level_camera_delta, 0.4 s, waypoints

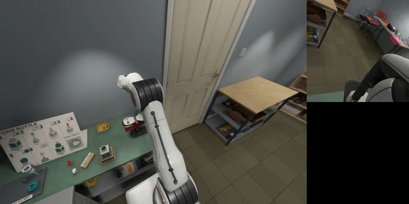R -46 623 634, 6 100 -1, 96 -6 -26, 1, tips 21 49 176, 23 80 178, 9 64 89, -14 61 79, -31 59 72. Base. Camera 835, 0 65 76, 100 0 0

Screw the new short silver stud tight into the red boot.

R498501500500580500499t505519494i503479493m500500500r499500500l501500500 B500500500
